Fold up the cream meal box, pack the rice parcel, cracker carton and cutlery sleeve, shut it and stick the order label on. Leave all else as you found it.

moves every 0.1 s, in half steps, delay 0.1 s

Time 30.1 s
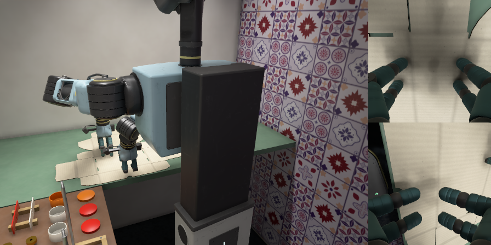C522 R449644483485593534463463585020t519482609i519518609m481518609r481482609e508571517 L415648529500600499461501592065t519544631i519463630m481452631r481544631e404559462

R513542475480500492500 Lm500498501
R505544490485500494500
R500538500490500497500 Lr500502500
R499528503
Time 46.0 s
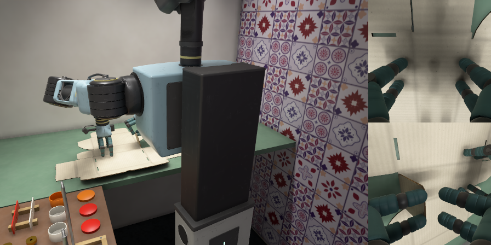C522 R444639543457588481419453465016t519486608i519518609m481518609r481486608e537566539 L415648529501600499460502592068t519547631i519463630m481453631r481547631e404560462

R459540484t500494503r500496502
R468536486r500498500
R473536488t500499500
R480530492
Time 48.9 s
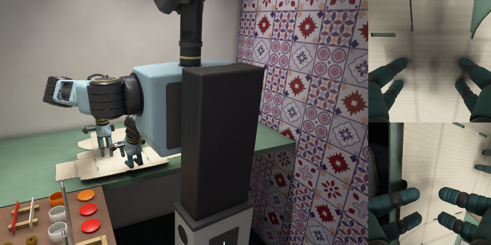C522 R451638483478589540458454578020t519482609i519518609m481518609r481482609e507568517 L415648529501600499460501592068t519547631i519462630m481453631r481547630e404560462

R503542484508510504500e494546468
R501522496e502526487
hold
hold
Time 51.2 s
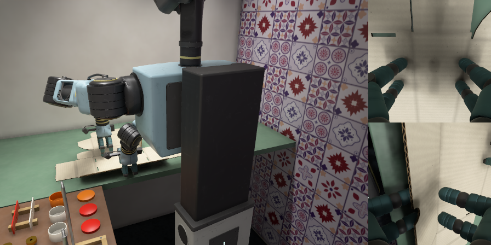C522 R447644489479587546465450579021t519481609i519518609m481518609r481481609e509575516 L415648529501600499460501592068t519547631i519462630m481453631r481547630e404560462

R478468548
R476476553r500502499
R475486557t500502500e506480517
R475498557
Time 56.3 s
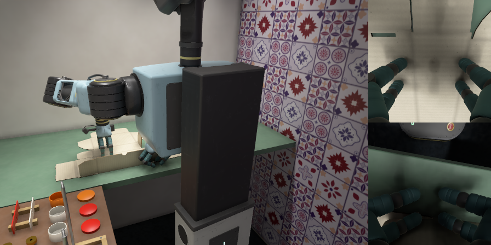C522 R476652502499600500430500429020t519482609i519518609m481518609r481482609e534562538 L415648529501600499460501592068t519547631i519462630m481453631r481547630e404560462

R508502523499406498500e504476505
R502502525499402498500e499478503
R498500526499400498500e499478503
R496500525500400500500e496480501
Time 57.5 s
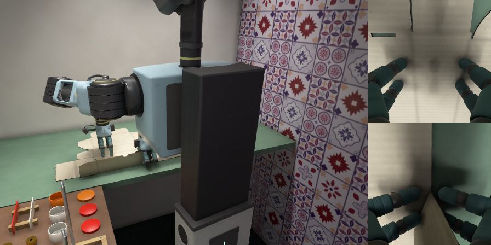C522 R464651503500600500541500409020t519482609i519518609m481518609r481482609e523559533 L415648529501600499460501592068t519547631i519462630m481453631r481547630e404560462

R482500483
R493490498
R496474506
R494450508
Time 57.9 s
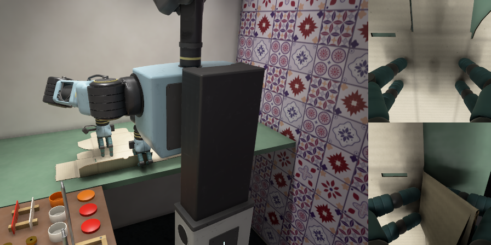C522 R462650501500600500540500409020t519482609i519518609m481518609r481481609e521559532 L415648529501600499460501592068t519547631i519462630m481453631r481547630e404560462

R494428508e510456509
R496410508e513444513
R496404508 L501530491
R497432505r500501500 L501520491
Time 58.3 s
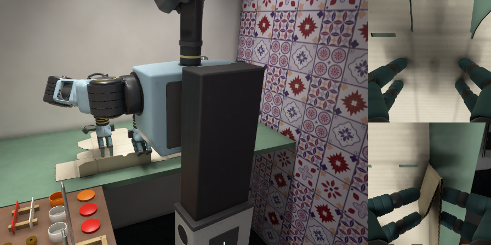C522 R461635503499600500541501409020t519482609i519519609m481519609r481482609e524550534 L415648529501600499460501592068t519547631i519462630m481453631r481547630e404560462

R499466503 L502502493
L500476494
L500450494e485468488
L503448495t500498500i500495500m500501500r500497500e490464491
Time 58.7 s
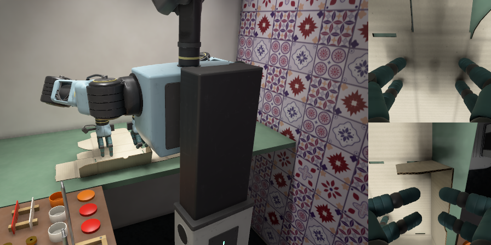C522 R460631503500600500540500409020t519482609i519518609m481518609r481482609e525548535 L414645529501600499460501592070t519546631i519460631m481451631r481547631e402557460

Lt500499500i500495500m500504499r500499500e497482499
hold
Lm500502500
Lm500501500
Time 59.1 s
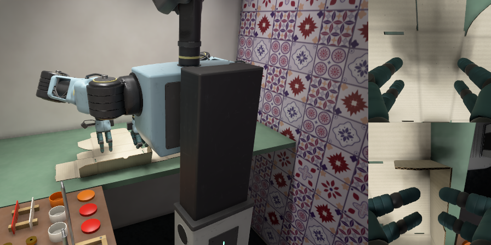C522 R461630503500600500541500409020t519482609i519518609m481518609r481482609e525548535 L415641528500600500460500592074t519545631i519455631m481454631r481545631e401554460

hold
hold
R503500497
R506500498 L503498497
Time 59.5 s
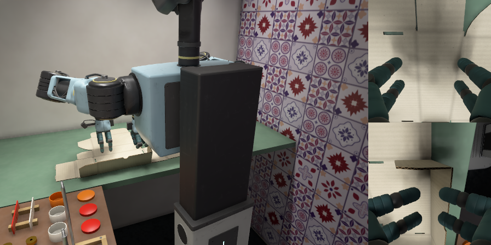C522 R461630503500600500540500409020t519482609i519518609m481518609r481482609e525548535 L415641528500600500460500592074t519545631i519455631m481454631r481545631e401554460

R506500498
hold
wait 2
Lt500502501i500498501m500498501r500502501
Lt500508501i500492501m500493501r500508501
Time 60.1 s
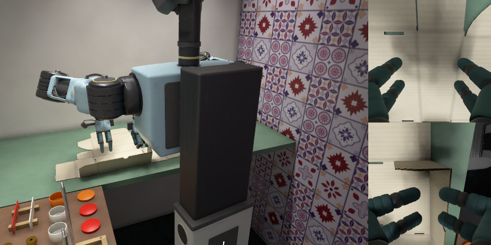C522 R461630503500600500540500409020t519482609i519518609m481518609r481482609e525548535 L415641528500600500460501592077t519547631i519454631m481453631r481547631e401554459

Lt500514501i500485501m500486501r500514501
Lt500517500i500483500m500483500r500517500
Lt500512499i500486499m500486499r500513499
Lt500506499
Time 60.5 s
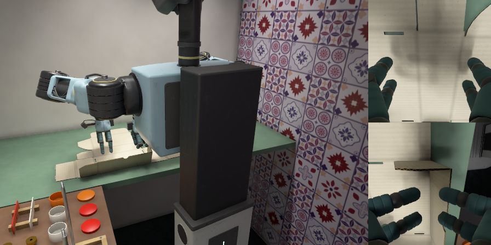C522 R461631503500600500540500409020t519482609i519518609m481518609r481482609e525548535 L415641528500600500460501592111t519564632i519437632m481437632r481563632e401554459

hold
Li500499500m500499500
Rt500498500i500502500m500502500r500497500 Lt500499500i500502500m500503500r500498500
Rt500489504i500511504m500511504r500489504 L504488475501484502500t500488500i500512500m500512500r500488500
Rt500478516i500524519m500524519r500476519 L505472441501462502500i500512500m500512500r500488500
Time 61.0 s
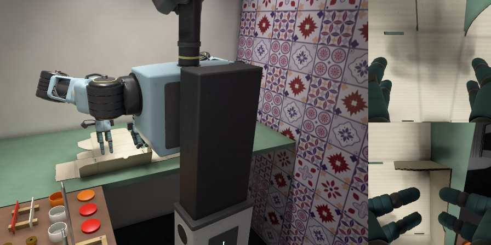C522 R461631503500600500540500409032t519475612i519524612m481524612r481476612e525548535 L415640526500600500455500589102t519558632i519440632m481441632r481559632e400554459

Rt500476520i500521520m500521520r500478520 L507458413500444500500t500489500i500511500m500511500r500489500
Rt500483515 L506452399500436500500t500490500i500511500m500511500r500489500
R492498509i500509507m500509507r500491507 L505450395499434498500t500489497i500511499m500511498r500489497e460466412
R477498525i500505503m500505503 L505452397497432499500t500490492i500511494m500511493r500489492e469466414
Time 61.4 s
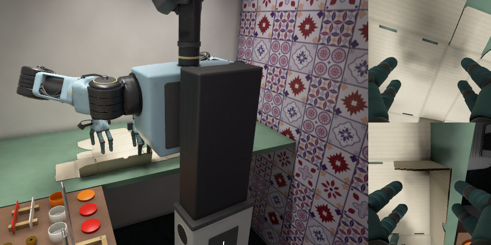C522 R461630503500600500541500409072t519454631i519543630m481543630r481457630e525548535 L415633510499600501428499569078t519546631i519452631m481452631r481547631e392547444

R465496539 L508460400497432499500t500486485i500511488m500513487r500486486
R462496543r500499500 L511468401497432499500t500485484i500516483m500516483r500485484
R462494544 L512476397497434499500t500488487i500514485m500513486r500487486
R462498543e479508488 L511486389497434499500t500491492i500511489m500509490r500491490
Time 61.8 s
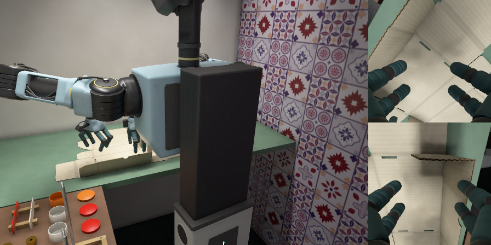C522 R454630511500600499541499409076t519454631i519546631m481546631r481454631e522550534 L416626493500600501406499533043t519529613i519469616m481470615r481530615e387544426

R458506531e470510481 L513498384497434499500t500492496i500508493m500508494r500492494
R457516517 L515508383497434499500t500492498i500508496m500508496r500491497
R463534504 L520520398497434499500t500496499i500508498m500508498r500497499e508538404
R473550496 L525530424497434499500t500497499i500504499m500505499r500495499
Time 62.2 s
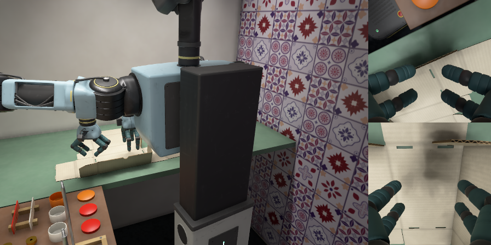C522 R446633515501600499541499409076t519454631i519546631m481546631r481454631e517553530 L418627472500600501400500493024t519520609i519479610m481479609r481521609e387548406

R486562496 L529546454497442499500t500498499i500503498m500503498r500497498
R496566499 L531558479497452499500t500499500i500501500m500501500r500499500
R502552499 L525574494497468499500t500498499i500504498m500503498r500497498
L514586497t500500501i500501501m500500501r500499501e496528537
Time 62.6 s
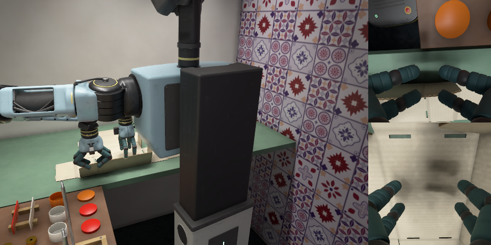C522 R444644515500600499540499409076t519454631i519546631m481546631r481454631e514560527 L423637467500600500408500462020t519518609i519482609m481482608r481519608e387552407

R503508497 L507570496
L504538494i500499501
hold
R502500499 L502500499
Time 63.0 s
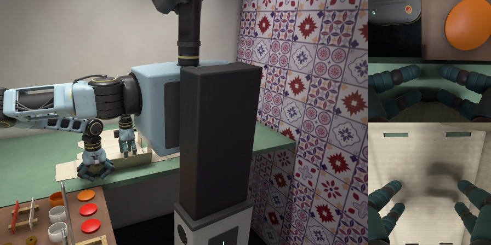C522 R444645514500600500541500409076t519454631i519546631m481546631r481454631e514560526 L424647466501600499408500460020t519518610i519482609m481482609r481518609e387555410

R503508501
R502518499
R502528499
R504530499
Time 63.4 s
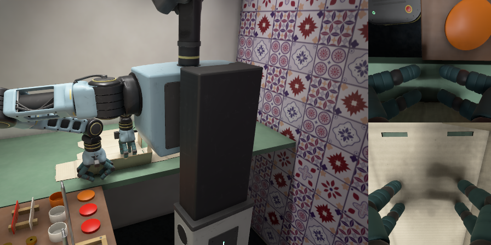C522 R444648514500600500540500409076t519454631i519546631m481546631r481454631e513562525 L424647466501600500408500460020t519518610i519482609m481482609r481518609e387555410

R504526499
hold
hold
Rt500501501r500501501
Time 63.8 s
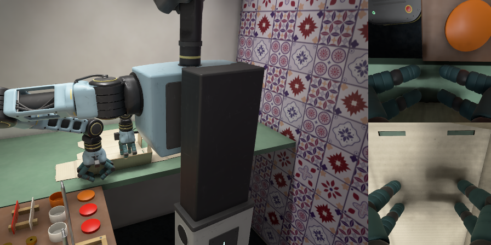C522 R444648514500600500540500409076t519454631i519546631m481546631r481454631e513563525 L424646466500600500408500460020t519518610i519482609m481482609r481518609e387555410

hold
Rt500501501r500501501
Ri500500501
Rt500502500
L497500505
L498500507
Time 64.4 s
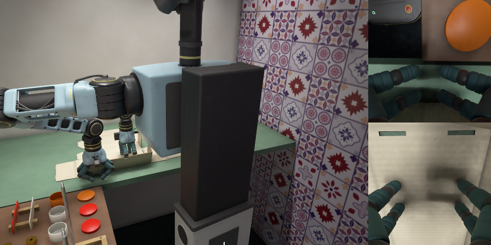C522 R444648514500600500540500409076t519454631i519546631m481546631r481454631e513563525 L424646466500600500408500460020t519518610i519482609m481482609r481518609e387555410

Rm500499501
hold
Rr500501501
Rt500502501
Ri500499502 L499502503
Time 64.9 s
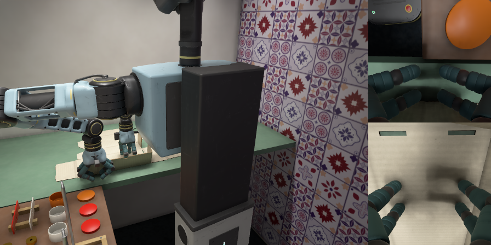C522 R444648514499600500540500409076t519454631i519546631m481546631r481454631e513563525 L424646467500600500408500460020t519518610i519482609m481482609r481518609e387555410

L497520510500498500500
L496538520
Ri500499501m500498501 L489536535
L482520546500502500500
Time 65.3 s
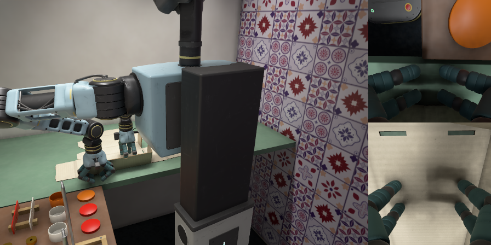C522 R444648514500600500540500409076t519454631i519546631m481546631r481454631e513563525 L423651470500600499409500459020t519518610i519482609m481482609r481518609e387557415

R504526499500500500500 L478508541501514502500
Ri500498501 L479502530501532502500
L479500518500556500500
L479500511500574500500
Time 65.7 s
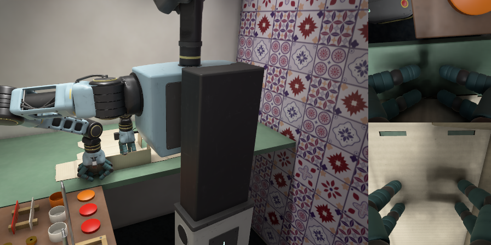C522 R444648514500600500540500409076t519454631i519546631m481546631r481454631e513563525 L419652475500600500403500476020t519518610i519482609m481482609r481518609e387557419

L477500508500588500500
Rr500502500 L478500510500596500500
L477500514500598500500
L480500517498600501500
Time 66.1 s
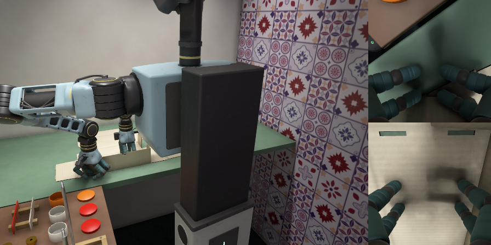C522 R444648514500600500540500409076t519454631i519546631m481546631r481454631e513563525 L415652477500600500406500533020t519518610i519482609m481482609r481518609e387556419

L484500520498600501500
Ri500498500 L489500523501598502500
L501500527501588502500r500500499
L518500528500574500500
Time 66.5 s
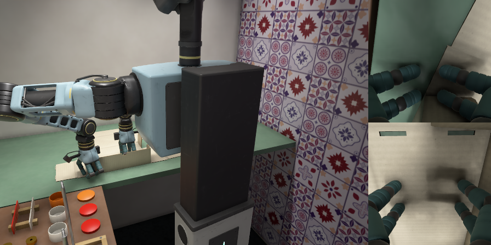C522 R444648514500600500540500409076t519454631i519546631m481546631r481454631e513563525 L413652481500600500441500581020t519518610i519482609m481482609r481518609e387555422

L541500528498546501500
Rt500503500 L560500526
Rm500497500 L572500520
L572500514e509504545
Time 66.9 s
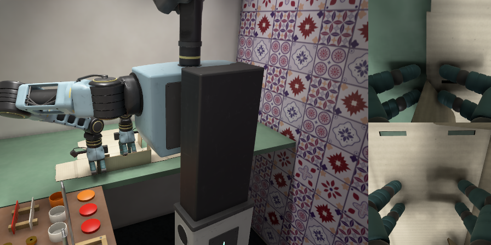C522 R443648514500600500540500409076t519454631i519546631m481546631r481455631e513563525 L422652485500600500459500591020t519518610i519482609m481482609r481518608e388556431

R504526499 L551502506r500500501
Ri500497501 L524500502
L505490503
Rm500496501 L499474504
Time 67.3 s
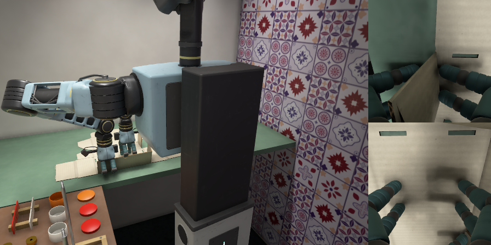C522 R443648514500600500540500409076t519454631i519546631m481546631r481454631e513563525 L428652486500600500458500591020t519518610i519482609m481482609r481519610e389556435

L496450508
L497426510
Ri500496501 L496408508500502500500
L495404510499498498500m500501499r500499499
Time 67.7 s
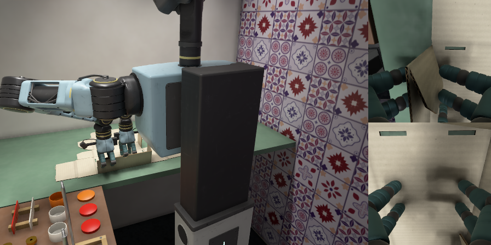C522 R443648514500600500540500409076t519454631i519546631m481546631r481454631e513563525 L428638487500600500459500591021t519518610i519481610m481481610r481519610e388552431

L481430519498476494500i500501499e496470482
Rr500502501 L464466531495452491500
Rt499503501m500495501 L452490539494436487500
L451500542494432487500
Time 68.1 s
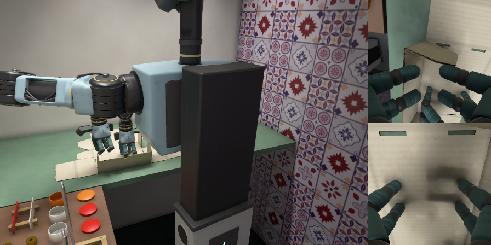C522 R444648514500600500540500409076t519454631i519546631m481546631r481454631e513562525 L423631492505600499438504579020t519518610i519482609m481482609r481518609e387548429

Ri500496502m500495502 L451500542496432487500
Rr500502501 L451500542496432489500
L451500542496430489500
L450500540496430489500e501504510
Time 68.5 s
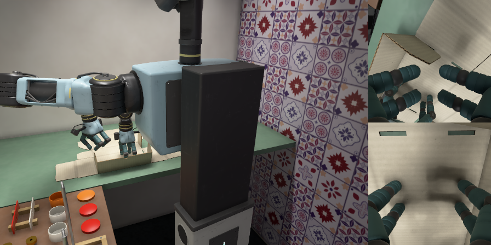C522 R444648514500600500540500409076t518454631i519546632m481546632r481454631e513562525 L414631499513599499412512545020t519518610i519482609m481482609r481518609e388550431

Rm500495501r500502501 L450500540496430487500e501502510
Rt500503501 L450498540496432487500e502502512
Ri500496501 L452498539496432489500e503504516
Ri500497500m500497500 L451500542496432489500
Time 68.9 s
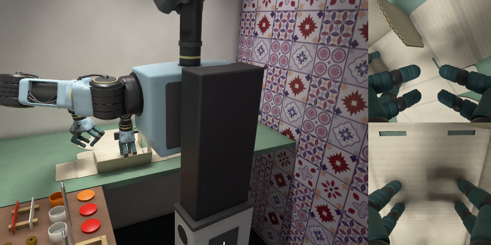C522 R444647514500600500540500409076t519454631i519546632m481546632r481454631e513563525 L405631506521598503402521503020t519518610i519482609m481482609r481518609e388551433

Rt500506500i500492500m500492500r500508500 L443508543496432489500
Rt500510499i500485499m500485499r500516499 L434522543496436489500
Rt500514499i500480499m500480499r500521498 L425544540497452492500
Rt500511500i500482500m500483500r500517500 L424566536499472496500
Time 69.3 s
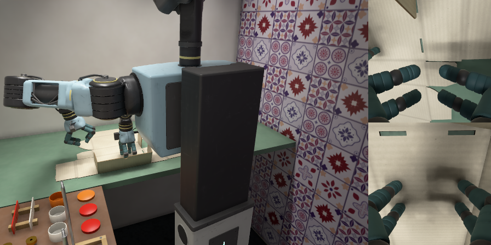C522 R443648514500600500540500409068t519459631i519544631m481543631r481458631e513563525 L394634514526596510411527465020t519518610i519482609m481482609r481518609e390554438

Rt500504500i500489500m500489500r500509500 L443578524
Rt500499501i500495501m500496501r500501501 L468576513
Rt500498501i500498501m500499501r500498501 L489554504
Rt500497501i500500501m500500501r500496501
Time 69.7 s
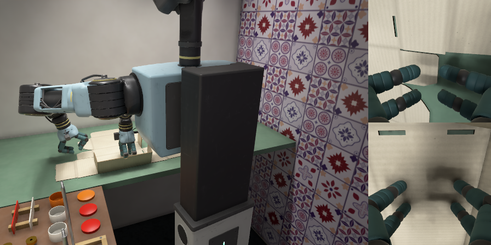C522 R443648514500600500540500409063t519461631i519540631m481539631r481463631e513563525 L386646517526596511413528460020t519518610i519482609m481482609r481518609e394563445

Rt500496500i500501500m500502500
Rt500495500i500502500r500495500
Rm500503500r500494500
Ri500503501m500504501
Rr500493501
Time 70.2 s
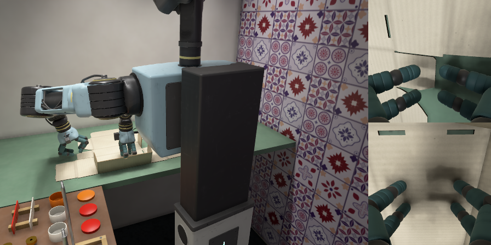C522 R443648514500600500540500409063t519461631i519540631m481539631r481463630e513563525 L386647517525596511412528461020t519518610i519482609m481482609r481518609e394563445

Rt500495501i500504501 L501502502
L501504502
hold
Rt500494500m500505500
hold
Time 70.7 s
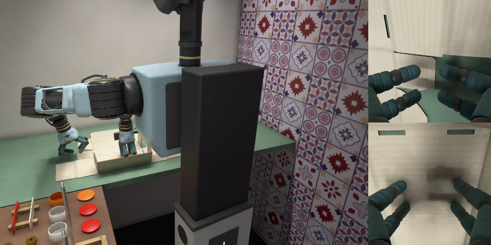C522 R443648514500600500540500409063t519461631i519540631m481539631r481462631e513563525 L386648517525596511412528461020t519518610i519482609m481482609r481518609e394563445

hold
L505518509
L511534513e514514523
L511536513
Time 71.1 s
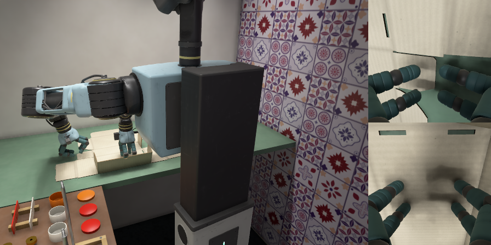C522 R443648514500600500540500409067t519457631i519541631m481540631r481463631e513563525 L387650518525596511412528461020t519518610i519482609m481482609r481518609e395565447

L509526508
L506514504
L508508504
L513506506
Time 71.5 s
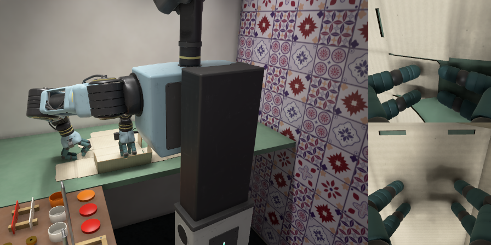C522 R443648514500600500540500409068t519457631i519541631m481540631r481463631e513563525 L388653519525596511412527461019t519517608i519482609m481482609r481517608e396566449

L515504508r500501501
L513500508501502497500t500501501
L513496506r500500501
L511488507503500495500r500499501
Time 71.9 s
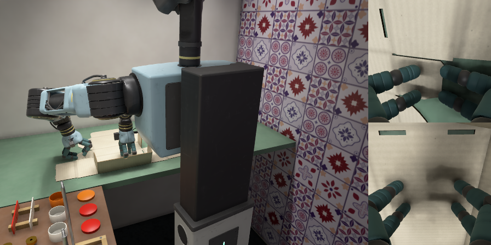C522 R443648514500600500540500409068t519457631i519541631m481540631r481463631e513563525 L389652520526596511412528461022t519520609i519482609m481482609r481520609e396565449

L511480507504500492500t500498499i500502499m500502499r500497499
L513468508506500487500t500495497i500505497m500505497r500493496
L518456509509500482500t500492495i500508495m500508495r500490493
L528448514509500478500t500494496i500505497m500505497r500492495
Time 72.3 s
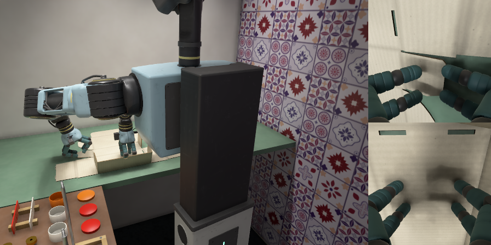C522 R443648514500600500540500408068t519457631i519541631m481540631r481463630e513563525 L390647520531594514414535462017t519520608i519486606m481486607r481519609e394564446

L541446520509500476500t500497499i500500501m500500501r500496498
L555454526506500481500t500499501m500498502r500498500e496486495
L565466531506500487500t500498500r500498500e497486503
L570490533
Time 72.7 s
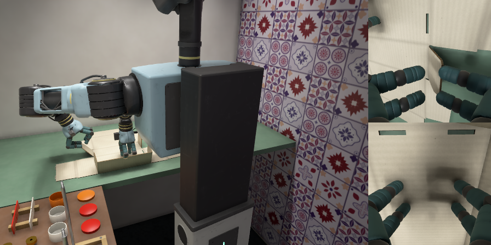C522 R443648514500600500540500408068t519457631i519541631m481540631r481463630e513563525 L398637523542589518419545464013t519516607i519487607m481486607r481515606e393561445

L570514533t500500501i500499500r500499501
L563534529t500502502i500498501m500498501r500501502
L553550526t500505503r500503503
L543556521t500510505i500496502m500496502r500504503
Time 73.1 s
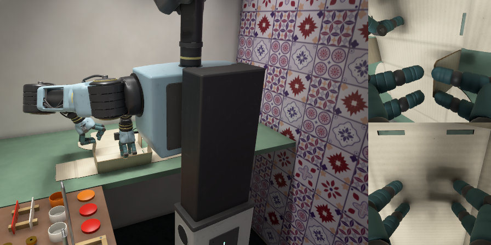C522 R444648514500600500540500408068t519456631i519540630m481541631r481462631e513563525 L409640528542589518419546464013t519514607i519485608m481485608r481515608e395563449

L538542519t500506503r500503502
L532536514t500504502r500502501
L527534510
L518528509
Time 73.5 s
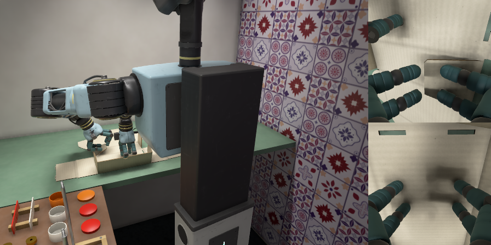C522 R443648514500600500540500408068t519457631i519541630m481542631r481463630e513563525 L415647531543588519419547464021t519520610i519482609m481482609r481518609e398567452

L511524507500500500500
L506516504
Lt500500501
Lt500500501
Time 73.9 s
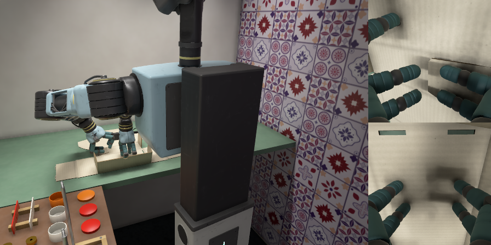C522 R443648514500600500540500408068t519457631i519541630m481542631r481463630e513563525 L416649532543588519419547464020t519518608i519482609m481482609r481517609e399568453

L503506503
L500492500
L496476499t500501502r500501501e491480492
L488450496e482468485
L481432494499500503500e479458482
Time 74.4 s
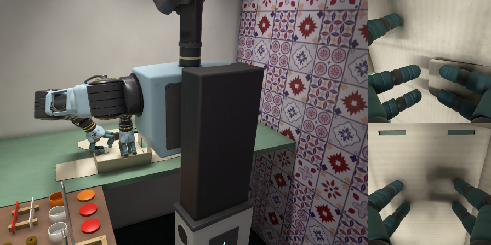C522 R443648514500600500540500408068t519457631i519541630m481542631r481463630e513563525 L416647532543588519419547464020t519519610i519482609m481482609r481518609e398565452

L473426490495500510500e480448486
L466430488490500520500e485446488
L456448483484500533500t500499499e493448498
L451470479479500543500e501452510
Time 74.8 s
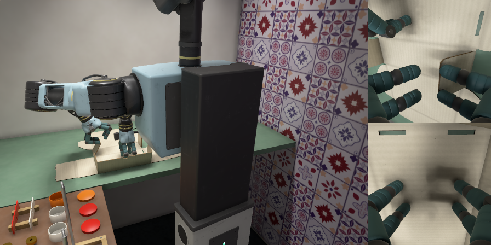C522 R443648514500600500540500408068t519457631i519541630m481542631r481463630e513563525 L411634529535592516416539462021t519519610i519482609m481482609r481518609e395556449

L449492479478500548500e508460525
L456510483477500546500e516470528
L469520489482500536500
L481522494487500525500
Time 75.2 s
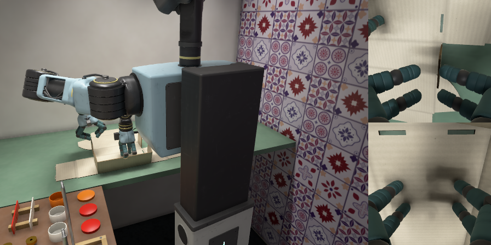C522 R443648514500600500540500408068t519457631i519541630m481542631r481463630e513563525 L402633525509600504409510459020t519518609i519482609m481482609r481518609e396550453

hold
hold
hold
hold
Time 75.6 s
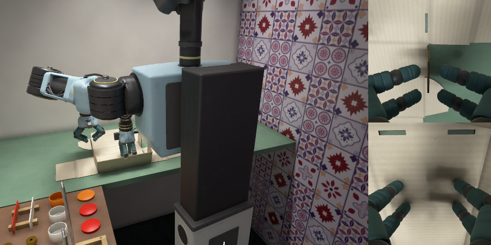C522 R443648514500600500540500408068t519457631i519541630m481542631r481463630e513563525 L400635525500600500409500459020t519518609i519482609m481482609r481518609e397550454

Lt500502503i500498503m500498503r500502503
Lt500511513i500488513m500488513r500512513
Lt500527520i500471521m500471521r500529521
Lt500537518i500460518m500460518r500540518
Lt500535509i500465510m500465510r500535510
